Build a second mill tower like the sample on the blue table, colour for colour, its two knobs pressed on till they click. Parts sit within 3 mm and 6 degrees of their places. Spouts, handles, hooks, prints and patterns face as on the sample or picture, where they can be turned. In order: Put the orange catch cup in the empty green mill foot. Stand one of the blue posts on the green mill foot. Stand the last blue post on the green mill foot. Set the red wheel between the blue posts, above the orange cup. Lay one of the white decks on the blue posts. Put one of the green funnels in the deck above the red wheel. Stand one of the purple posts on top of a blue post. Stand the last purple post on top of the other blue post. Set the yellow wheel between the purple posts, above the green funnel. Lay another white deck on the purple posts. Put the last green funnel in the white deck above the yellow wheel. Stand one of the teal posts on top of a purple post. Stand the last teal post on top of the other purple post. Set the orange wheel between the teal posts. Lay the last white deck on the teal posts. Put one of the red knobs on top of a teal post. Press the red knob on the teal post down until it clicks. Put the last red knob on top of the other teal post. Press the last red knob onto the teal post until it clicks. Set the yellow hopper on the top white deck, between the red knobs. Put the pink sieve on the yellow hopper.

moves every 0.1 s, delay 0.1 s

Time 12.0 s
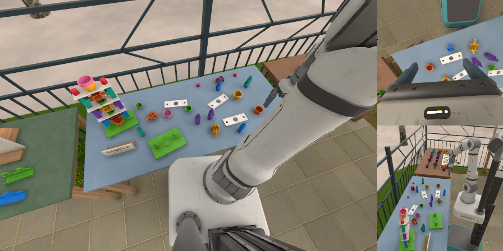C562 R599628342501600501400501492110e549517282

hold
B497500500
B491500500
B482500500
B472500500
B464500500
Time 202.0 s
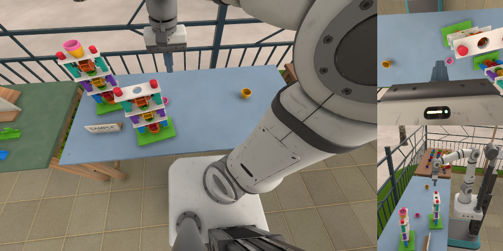C562 R487589348499600501401499485000e535516270

R546526522500500499540
R545527522501500499540
R545527522501500499540
R546528521500500499540
R545528521500500500539
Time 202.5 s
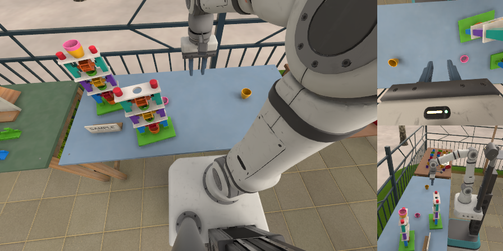C562 R511602360499600501401499486038e535516274

R545529521
R545529521
R544529522
R544529522
R545529522
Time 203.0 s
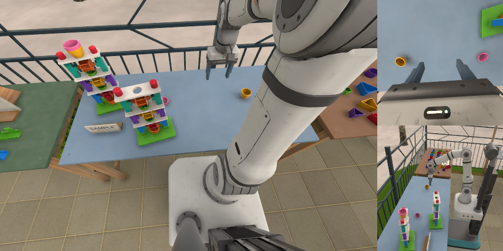C562 R534617371499600500401499486077e536518288

R545529522
R544529522
R544530521
R544530521
R544531521
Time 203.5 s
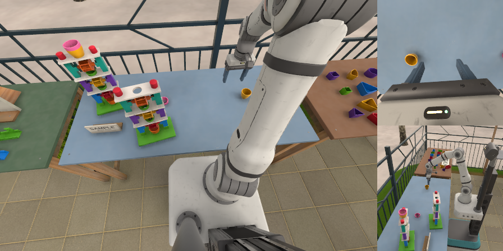C562 R558632382499600500401499486077e544523305

R543531521
R542532520
R541532520
R536532517
R529530514
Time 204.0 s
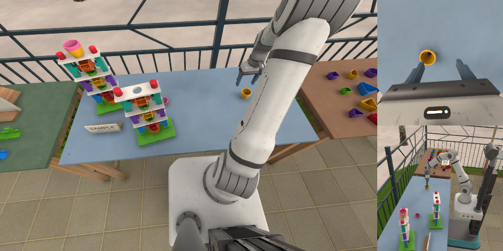C562 R580648393499600500401499486077e556534323

R518524509
R510516505
R504508502
hold
hold
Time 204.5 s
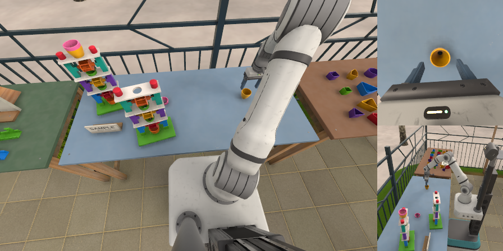C562 R589659397500600501401500486077e562542330

hold
hold
R499506499500501499500
R499512499
R500519500
R501522500
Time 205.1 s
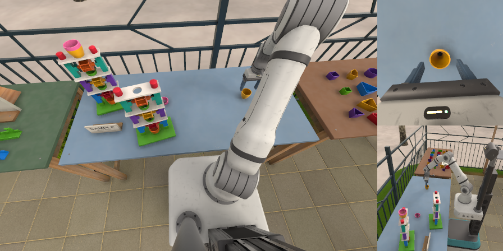C562 R589662397501600501401501486077e562543331

R500521499
R500516500500500500475
R500510500
R500505500
hold
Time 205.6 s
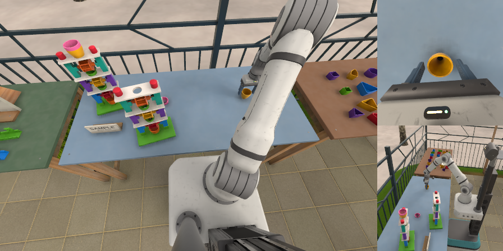C562 R589671397501600500401501486073e564547336

hold
R500500500
hold
R500500500500500500493
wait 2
R500492500
R499482499501500500504
R493469497
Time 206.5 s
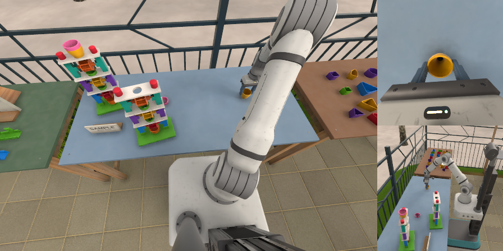C562 R589671397501600500401501486057e564547335

R486461493500500500500
R478457490
R473457487
R468458486
R466459484
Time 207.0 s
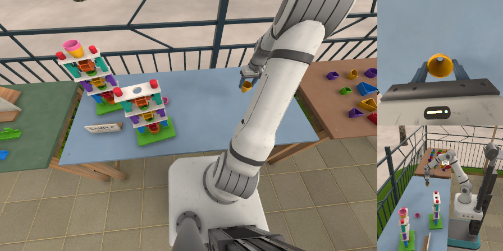C562 R580651393501600501401501486057e556535324

R464461483
R463463483
R462464483
R462465483
R461466482
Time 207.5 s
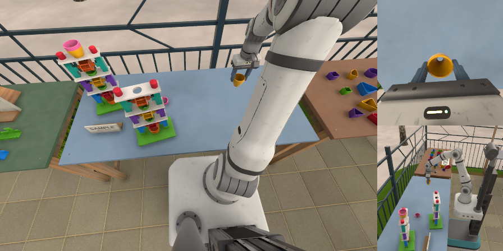C562 R562631385501600501401501486057e545524306

R460467482
R459467482
R459468482
R459469481
R458470481
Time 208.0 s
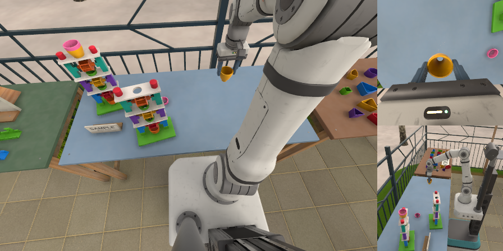C562 R541614375501600501401501486057e537518289

R458471481
R457471481
R457472481
R456473481
R456475481
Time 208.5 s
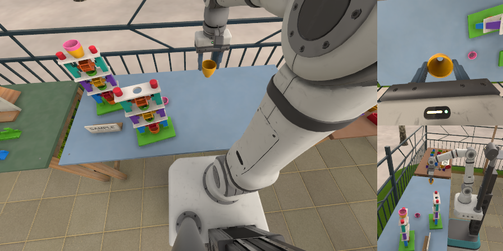C562 R518598364501600501401501486057e535516276

R455475480
R454476480
R454477480
R453479480
R453480479
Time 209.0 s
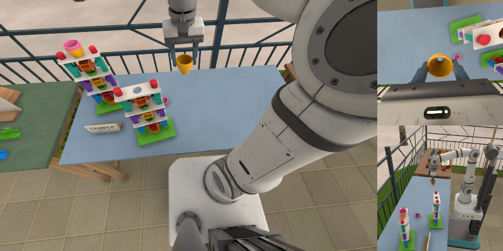C562 R495586353501600501401501486057e535516270

R452483479
R451485479
R450489479
R451495479
R457505482
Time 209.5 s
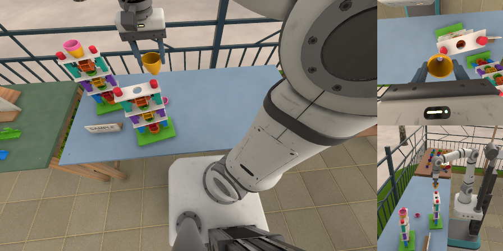C562 R470577342500600501401501486057e532516272

R466513486
R479516492
R491515496
R498509499
hold
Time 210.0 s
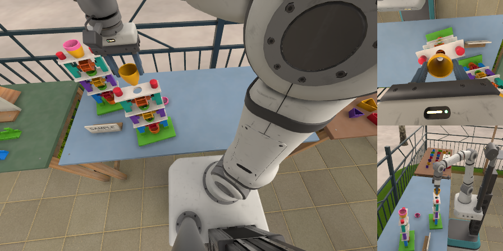C562 R456582335500600501401500486057e527516276

hold
hold
R500506500
R500513500
R500517500
R500516500
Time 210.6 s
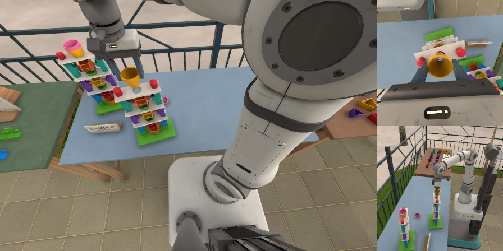C562 R455586335500600501401500486057e526516276

R500514500
R500511500
R500510500
R500509500
R500506500
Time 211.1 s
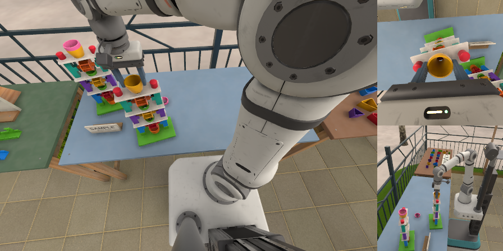C562 R455593335500600501401500486057e526517277

hold
hold
R500500500500500500514
hold
hold
hold
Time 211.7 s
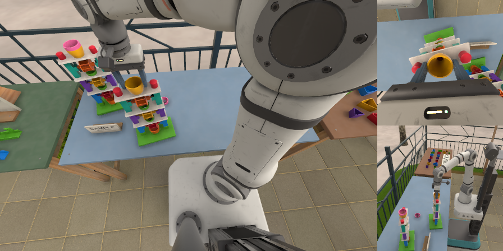C562 R455594335500600501401500486064e525517277

R500498500
R500491500
R500483501500500500506
R501474505
R502471512
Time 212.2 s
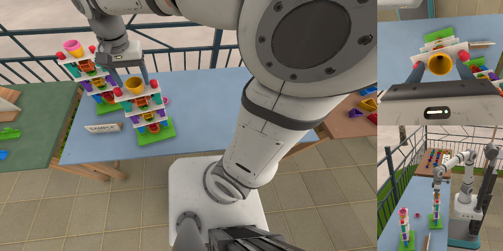C562 R455591335500600501401500486077e526517276

R503482523
R504499533
R505516540
R506528542
R506537540
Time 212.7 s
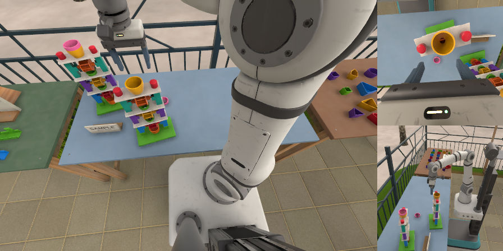C562 R457586348500600500401500486077e522518282

R505541537
R505543534
R504545532
R504547530
R504548528
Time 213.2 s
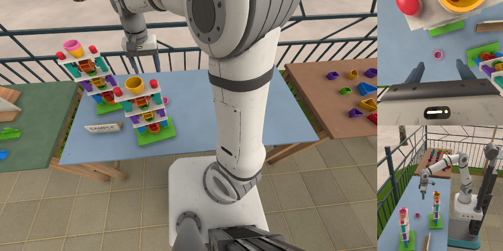C562 R460607368500600500401500486077e514523297

R503549525
R503549523
R503551520
R503552518
R502553515
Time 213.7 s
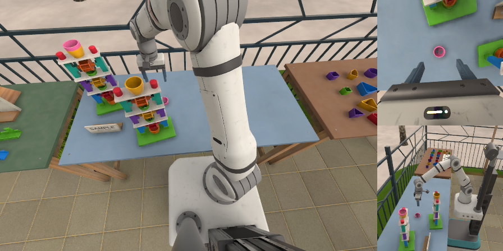C562 R461633381500600500401500486077e507531312

R501552512
R501548508
R501542505
R501531502
R501519501
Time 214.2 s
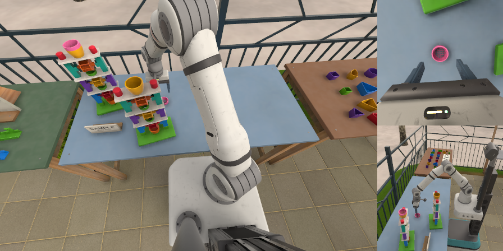C562 R462659387500600501401500486077e500542325

R500508500
hold
hold
hold
R500500500
R500501500
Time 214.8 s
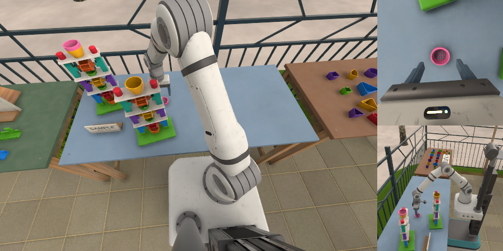C562 R462665387500600501401500486077e499545327

R500506500500499500500
R500513500
R500522500
R500527500500500501500
R500525500
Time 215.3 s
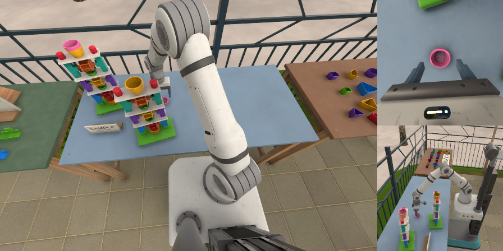C562 R462670387500600501401500485077e498547330

R500518500500500500475
R500510500
R500505500
hold
hold
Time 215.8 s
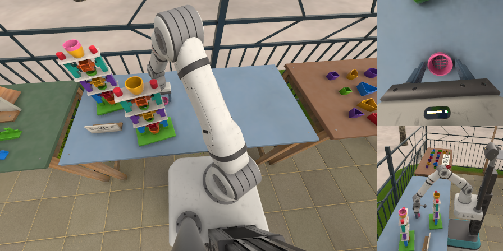C562 R462679387500600501401500485067e496552333

hold
hold
R500500500500500500492
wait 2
R500491500
R500481499
R500468499500499500500
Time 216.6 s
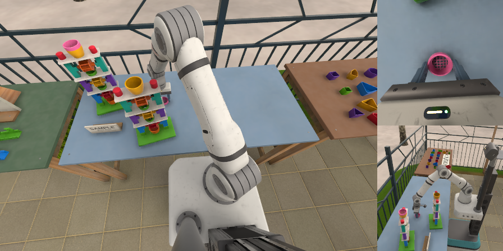C562 R462678387500600501401500485058e496551332

R500459499
R500451498500498500500
R500447497500497500500
R500446495499497500500
R499446494499497500500
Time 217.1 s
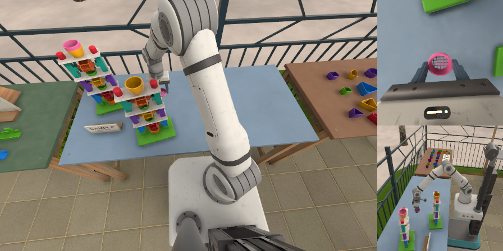C562 R462656386499600501402499483058e501540323

R499446492500497500500
R499446491500497500500
R499446489500497500500
R498447486500496500500
R497448483500496500500
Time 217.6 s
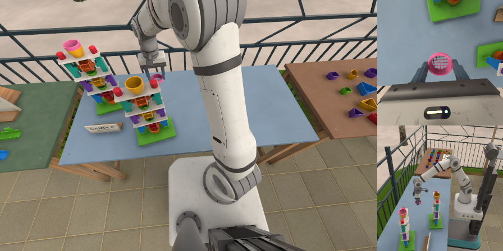C562 R461627382499600501403499477058e508530311

R497449481499497500500
R497451478499497500500
R497452474500497500500
R496455469500497499500
R495458466500497499500
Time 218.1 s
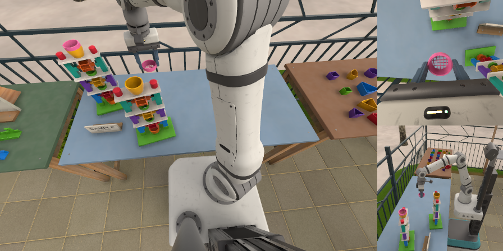C562 R460601371499600501404499471058e515523297

R494461463499496500500
R495464460499497500500
R495469456499497500500
R494476454500497500500
R494488457
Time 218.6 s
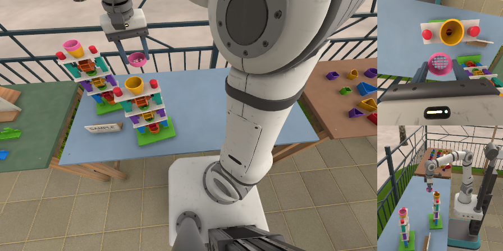C562 R457581351499600501406500466058e522518283

R495500465
R497509478
R499511490
R500507497
hold
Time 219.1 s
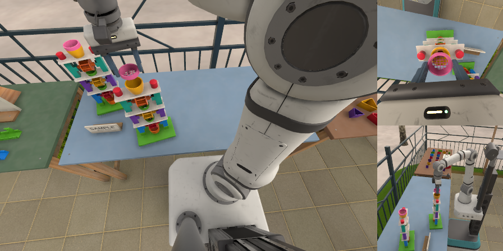C562 R456581335499600501407500464058e527516276

R499500500
hold
hold
hold
R500506500
R500513500
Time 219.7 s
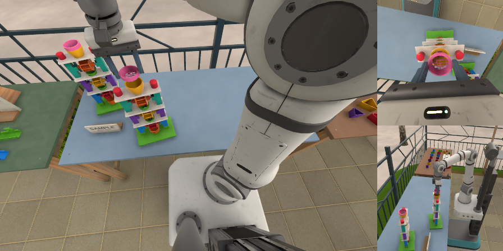C562 R455582335499600501407499464058e527516276

R500515500
R501513500
R501511500
R500510500
hold
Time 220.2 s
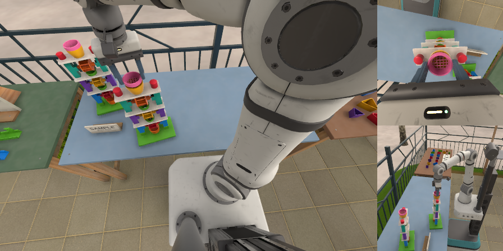C562 R456588335499600501407500464058e526516276

hold
hold
R500500500500500500513
hold
hold
hold
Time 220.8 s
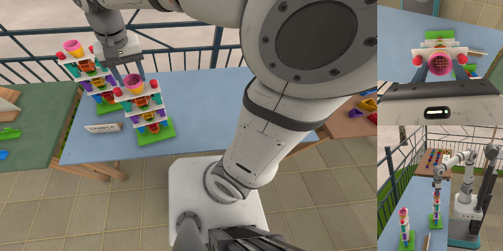C562 R455590335499600501407499464060e526517276

hold
hold
R500499500
R501493500
R501485498500500500539
R502476489
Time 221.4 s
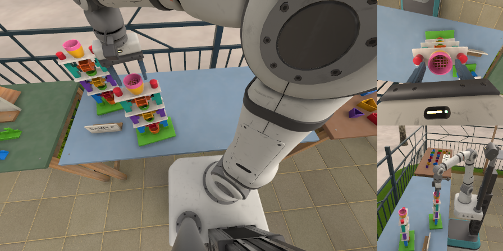C562 R456588335499600501407500464071e526516276

R502472479
R504473467
R505477459
R507482455
R507487456
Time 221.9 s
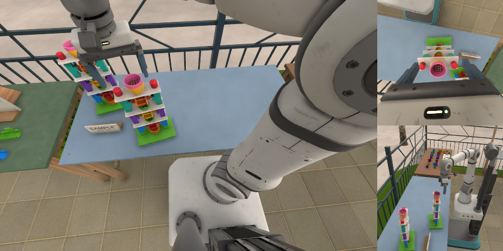C562 R457575320499600501407500464109e534516269

R505497464
R503506473
R502511485
R501511493
R500507498
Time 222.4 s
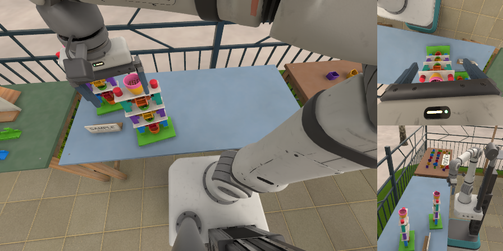C562 R460576306499600501407500464110e543516264

hold
hold
hold
hold
hold
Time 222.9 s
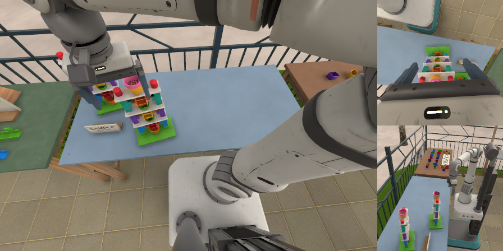C562 R460577305499600501407499464110e543516264

hold
hold
hold
hold
hold
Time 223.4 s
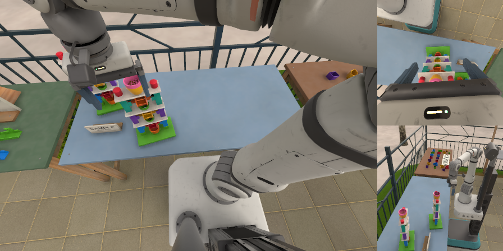C562 R460577305499600501407499464110e543516264

done
